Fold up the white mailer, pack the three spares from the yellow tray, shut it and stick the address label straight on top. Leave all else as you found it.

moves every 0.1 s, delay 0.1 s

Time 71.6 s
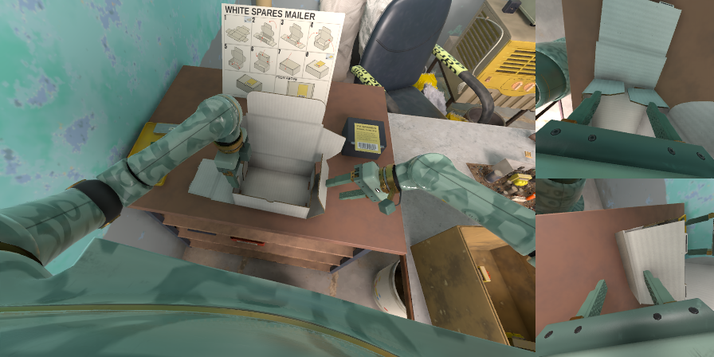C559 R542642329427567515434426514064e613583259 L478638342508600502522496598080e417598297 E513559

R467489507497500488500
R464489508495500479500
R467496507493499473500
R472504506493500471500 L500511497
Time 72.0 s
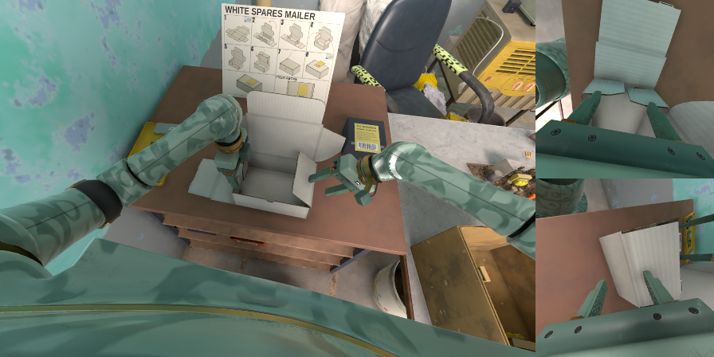C559 R529637331443582512420442517063e606576275 L478638342508600503522496597080e417598297 E513559

R482512504493500469500 L499511497500500500500
R491516502493500468500 L499511497499500500500
R500517500493500472500 L499511498499500500500
R506516499494499477500 L499511498499500500500
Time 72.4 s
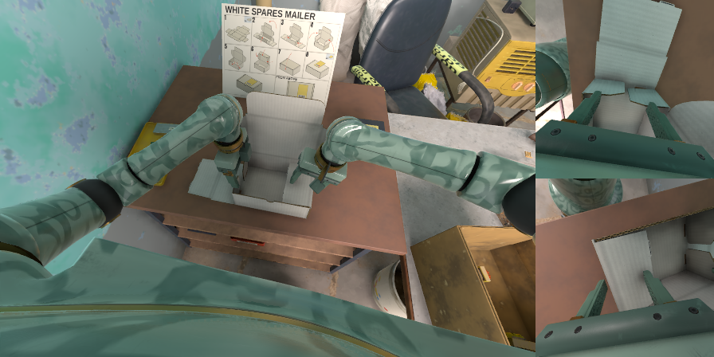C559 R523643333485599504403485521064e587570292 L478638342508600501522497598080e418598298 E513559

R511512498495499481500
R512506497496500483500
R508502498498500489500
R504500499499500496500 L499511499500500501500
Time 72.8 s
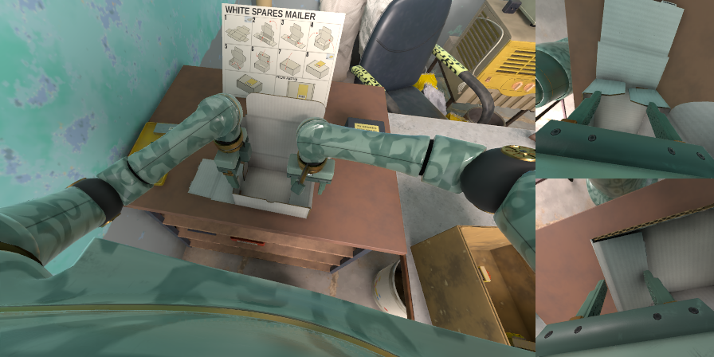C559 R527647332512599498403512521064e578568296 L478638341508600500522498598080e418598298 E513559

R502500500
hold
R501500501499500500460
R501500501499500500460
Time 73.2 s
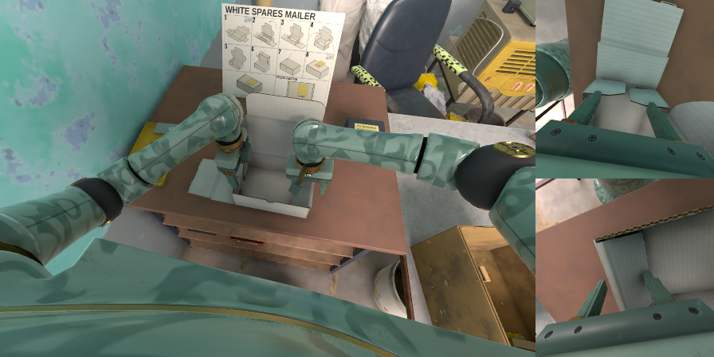C559 R528647332514599497403514521064e577568296 L478638341507600500522498598080e418598298 E513559

R502500502500499500460
R503499501500499500478
R504500501
R504503501 L501511499
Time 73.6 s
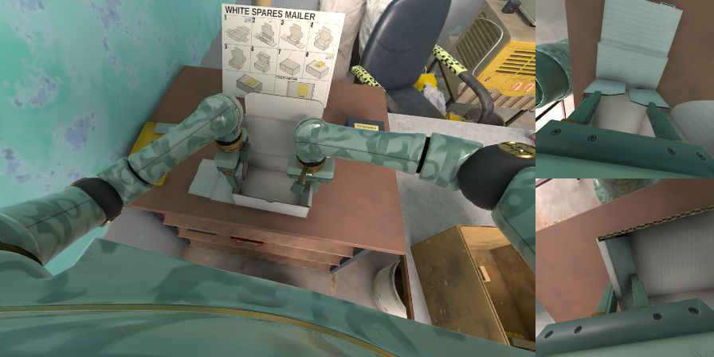C558 R528645332511599499402511519016e580568296 L478638342507600500522498598080e418598299 E513559

hold
hold
R502503501498501495495
hold
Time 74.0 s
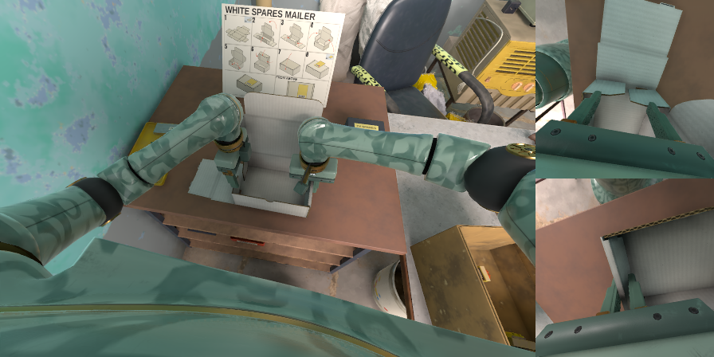C559 R529646332510599499402510519013e580568295 L478638342507600500522498598080e418597299 E513559

R501504501498501495500
R502507501497501490500
R503510502496500484500
R504509502495500481500
R505509501495501480494
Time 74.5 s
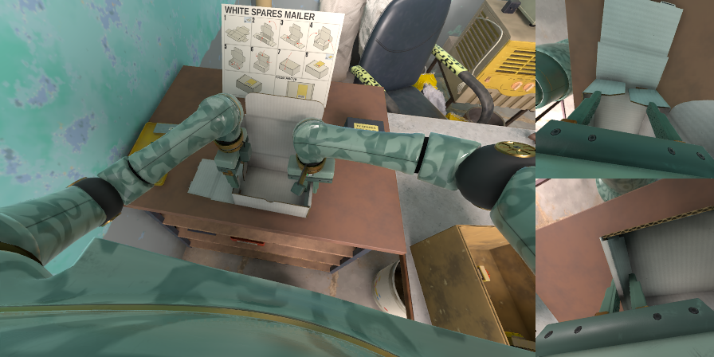C558 R529647333519598497403519518017e574567297 L478638342507600500522498598080e418598299 E513559

R505509500495501480500
R504509500495501481500
R503509500495501483494
R502509500496501485500 L499508499
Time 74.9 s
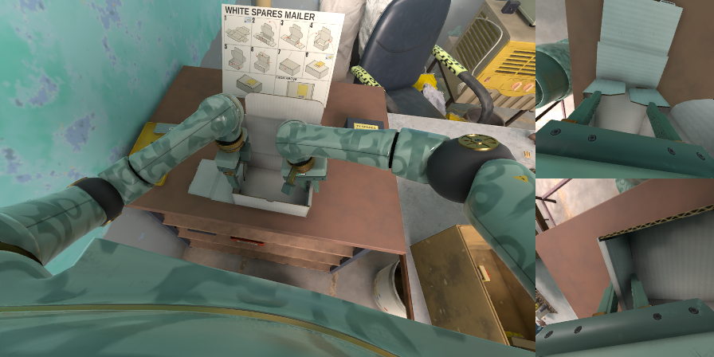C558 R530647333537593494409537517022e563567299 L478638342507600500522498598080e418598299 E513559

R502509500497501488494 L499496499
L499486499
L499487502
R502509498497501493504
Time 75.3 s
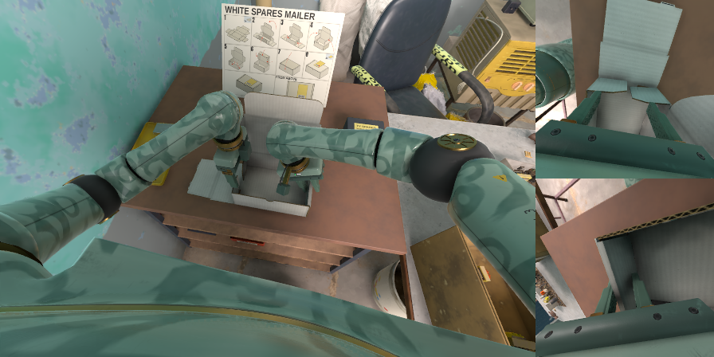C559 R530647333542590493411543517025e561567299 L478634341507600500522498598081e417596300 E513559

hold
hold
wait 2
L500501502
L500501503
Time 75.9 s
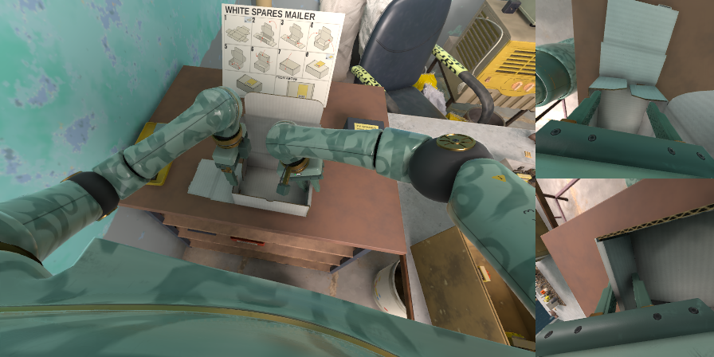C559 R530647333542590493411543516025e561567299 L478634341507600500522498598081e417595301 E513559

hold
L499501502
hold
R502509498497502493531 L499501501500500500460
L500501501500500500460
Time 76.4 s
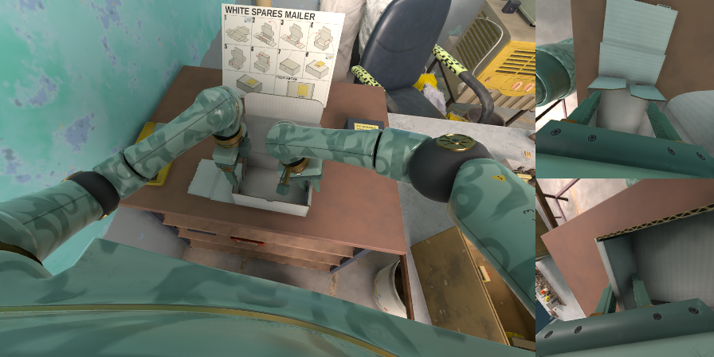C559 R530647333543590493411543516025e560567299 L478634342507600500522498598078e417595301 E513559

L500501502500500500460e502503498
L500500500500500500460
hold
hold
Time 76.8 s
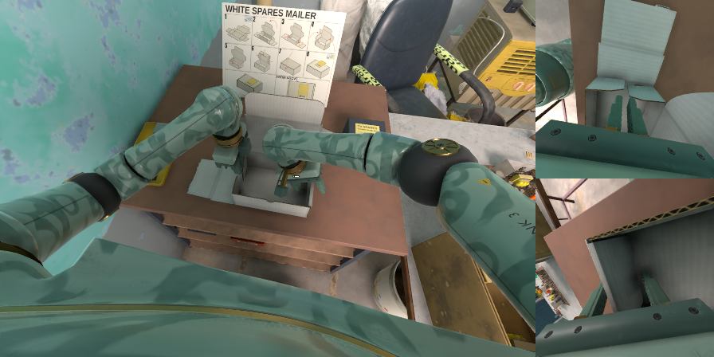C559 R531649332547588491414548517056e557569297 L478634341507600500522498598000e418596299 E513559

R501500500500500500500 L500500500
R499501501502500509500e520494502 L494500501499494500500
R497500502505499524500 L485500502499486500500
R496491503506499527500 L475500504499475500500
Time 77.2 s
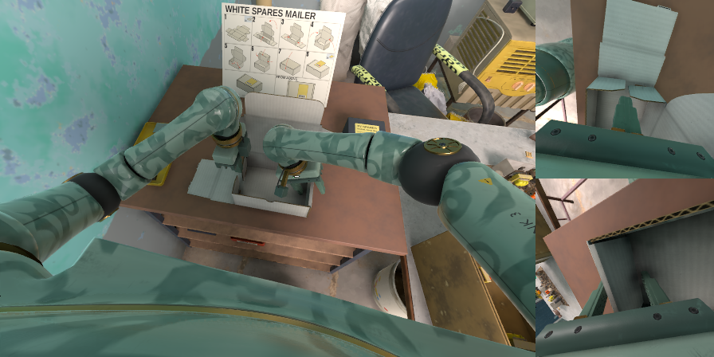C559 R531649332539592492410539517056e567567298 L476634341507600500516499599000e415595299 E513559

R496478503504500519500 L464500506498464501500e474493491
R497468501502500510500 L456501506496458501500e472492489
R501462499501500506500 L453502507496457501500e471490489
R511469497500500504500 L455504507497457502500e473490489
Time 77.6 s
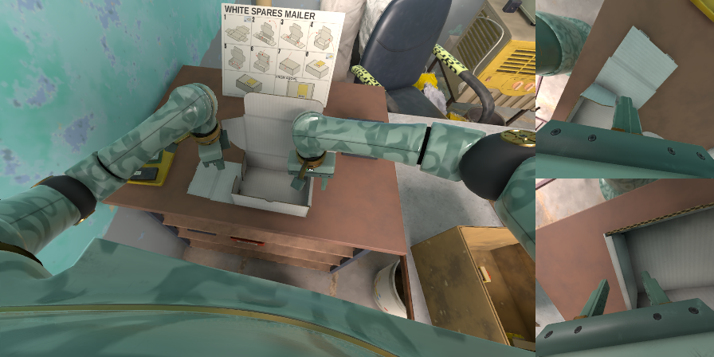C559 R529639333515599498403515518056e581560297 L460634344507600500462503592000e403592294 E513559

R520484496 L457506508498456502500e476491488
R518500496 L458515510498456503500e483496488
R508511498 L460527512499458504500e492502489
R502516499 L468534511500465504500e500508490
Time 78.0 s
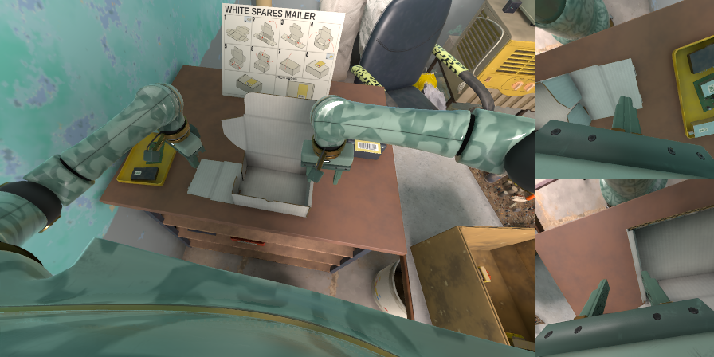C559 R536634332512599498402512518056e587559295 L441639348504600500413503549000e395590289 E513559

R500515500 L479536508500475503500
R501513499 L492532504500486502500
R502513499 L504525501500495501500
L511515500
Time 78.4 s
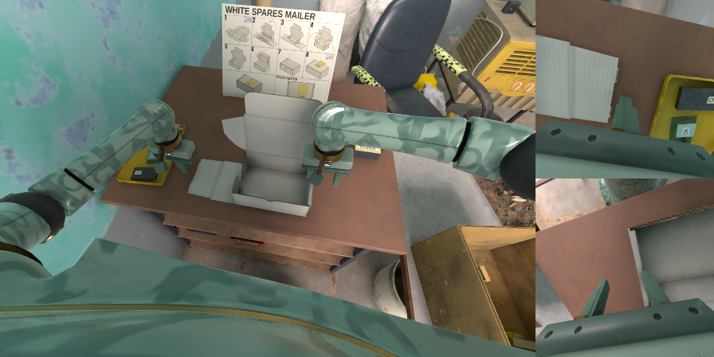C558 R536636333511599498402511518056e588560295 L433653351500600500402500518000e399594288 E513559

L513506499
L510501499
hold
L504501501
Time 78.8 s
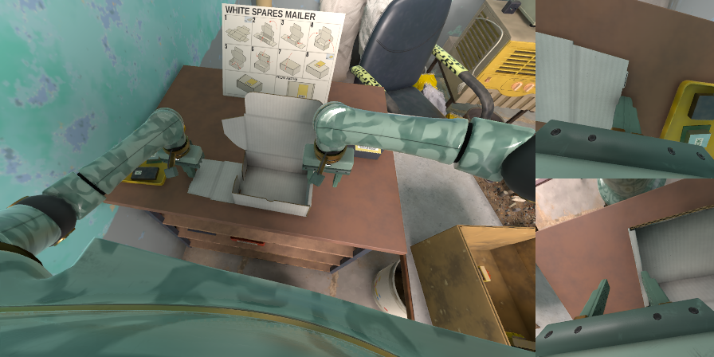C559 R536636332510599498402510518055e588560295 L437656350499600500402499518000e401596288 E513559

hold
hold
R501511499 L504498501499500496500
R501509499 L504494501499500493500
R501508499 L506488500498501487500
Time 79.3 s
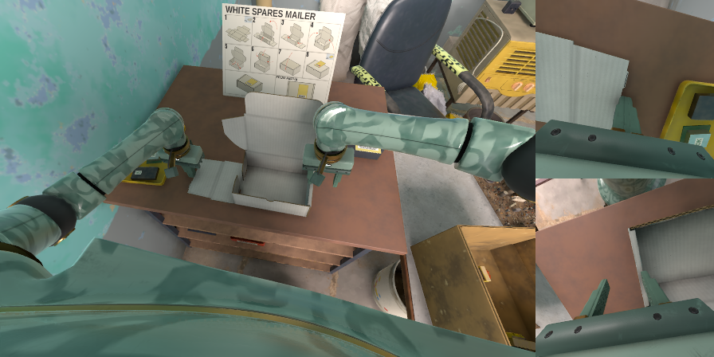C559 R536636332510599498402510518055e588560295 L437655350502600500402502518000e400595288 E513559

L509483500496501479500
L513482499495500474500
L516484498494500471500e497501493
L517488498495500472500
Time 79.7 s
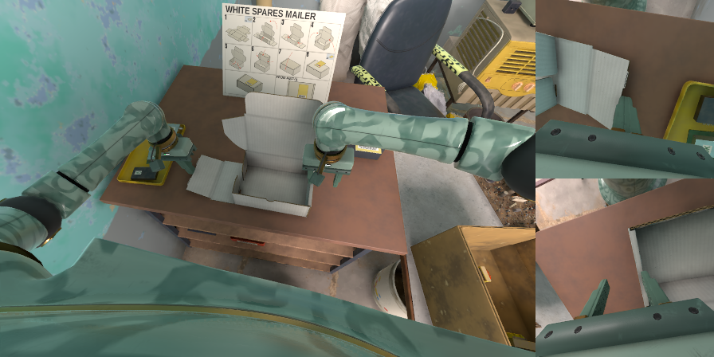C559 R536636332511599498402511518056e588560295 L440648350532595494407532517000e396593285 E513559

L518493498496500476500
R501508499 L512496499497500485500
L506498500499500493500
hold
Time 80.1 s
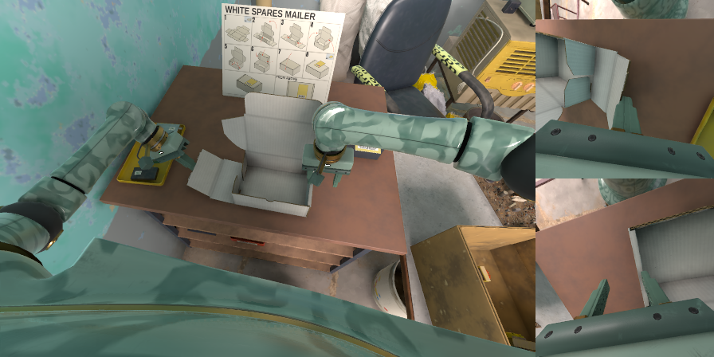C559 R536636332511599498402511518056e588560295 L445645349557581490420558515000e397595284 E513559

hold
L501500500500500499500
L504495499498500494500
L508491499497501488500
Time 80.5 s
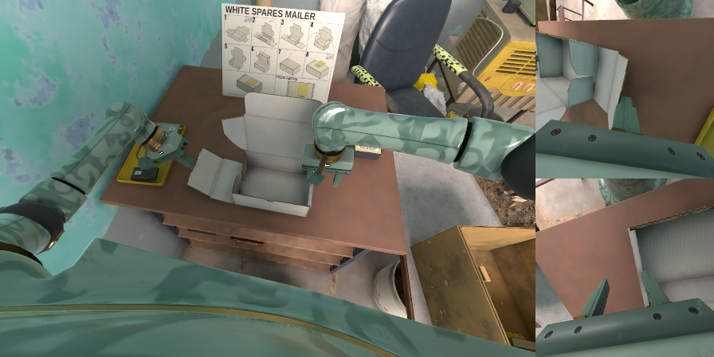C559 R536636332511599498402511518056e588560295 L445645349560580490422561515000e397595284 E513559

L511492499498501488500
L514496498498500490500
L514506497
L513515498
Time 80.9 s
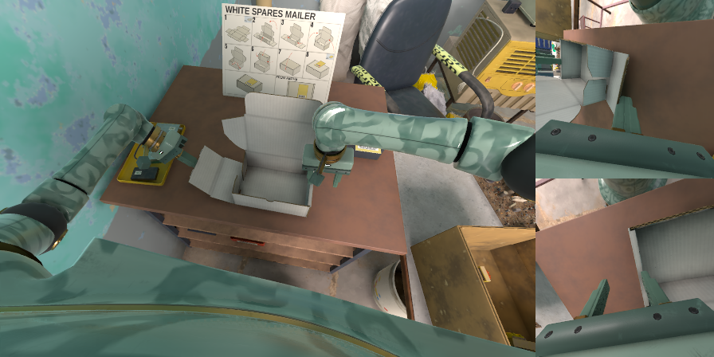C559 R536636332511599498402511518056e588560295 L450642348572569487433573513000e399596284 E513559

L510523498500500501500
L505524500501500503500
L502518500501500504500
L501509500500500504500
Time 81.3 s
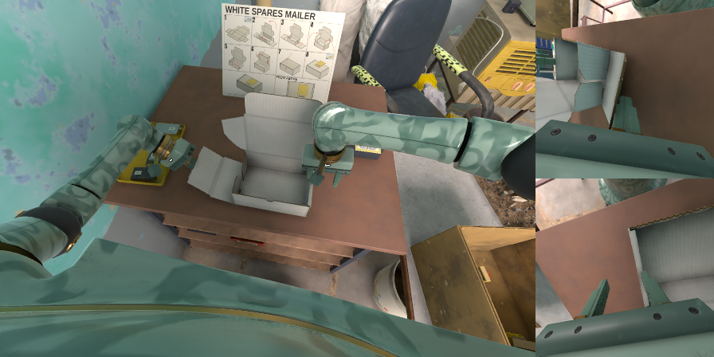C559 R536636332511599498402511518056e588560295 L453651347570570487431571513000e404599284 E513559

L501495500500500503500
L503483500e495498497
L508477499
L513476498500500499500
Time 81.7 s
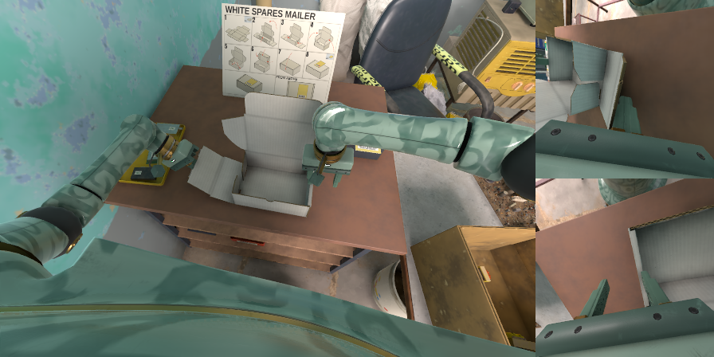C559 R536636332511599498402511518056e588560295 L454648347568573488429569513000e402599284 E513559

L517478497500500498500
L518482497499500498500
L512490498499500498500
L504497500
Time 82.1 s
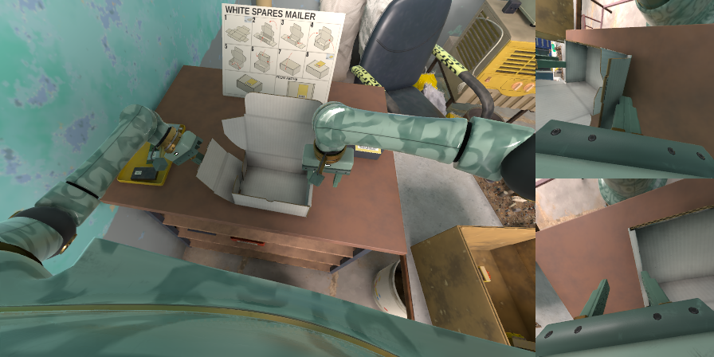C559 R536636332511599498402511518056e588560295 L461639346569571487430570513000e401598284 E513559

hold
hold
hold
hold
L501499500
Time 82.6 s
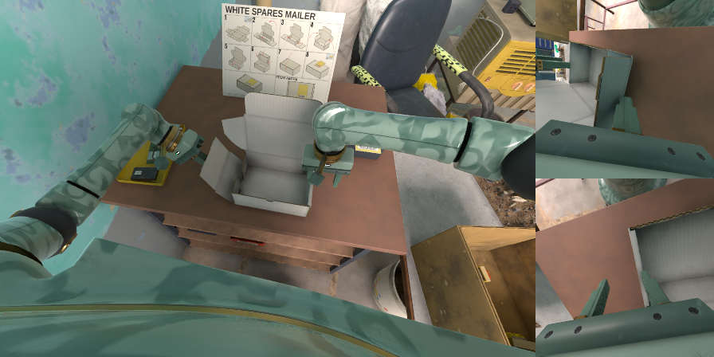C559 R536636332511599498402511518056e588560295 L461639346570571487431571513000e401598284 E513559

hold
hold
hold
L500500501500500500540
L500500501500500500540
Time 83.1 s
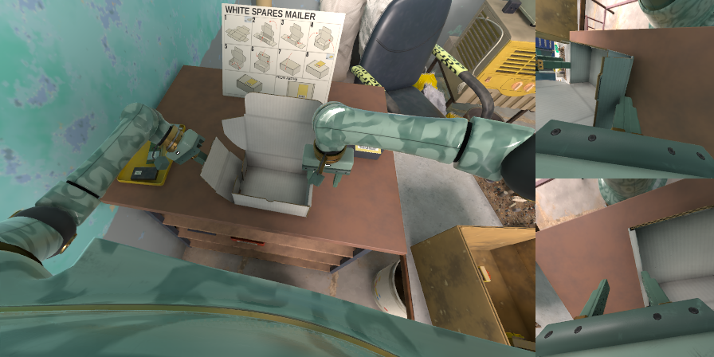C559 R536636332511599498402511518056e588560295 L461639346570571487430571513000e401598284 E513559

L500500500500500500540
L500500500500500500524
hold
hold
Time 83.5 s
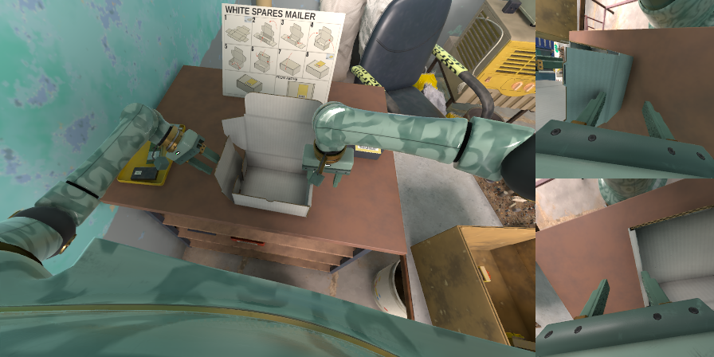C559 R536636332511599498402511518056e588560295 L461639346569571488430571513064e401598284 E513559

R501507499 L502505501499500498500
L505513501499501496500
R501506499 L512511499499501496500
L520499497500500499500
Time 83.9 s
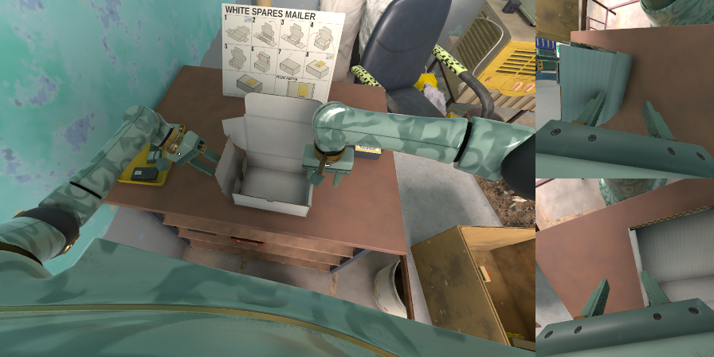C559 R536636332511599498402511518056e588560295 L463642346572568486433573513064e404600284 E513559

L527489495502500507500e506503502
L533486493503500517500e508500509
L534491493504500524500e513497518
L532501493505501527500
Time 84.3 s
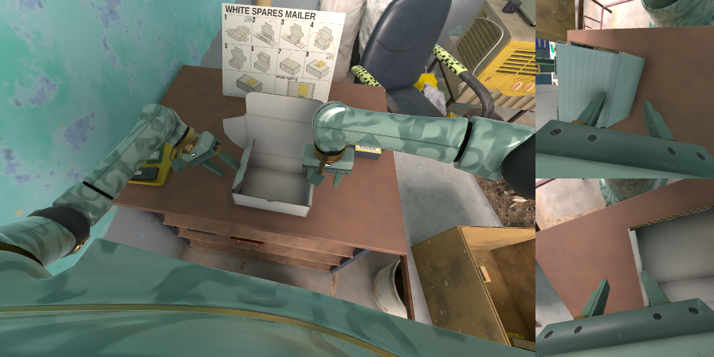C559 R537636332512599498402512518055e588560295 L474638344560579489422561515064e407599288 E513559

L524510495506501530500
L513515497507500532500
L503517500507500530500
L496517502505500524500e524500512
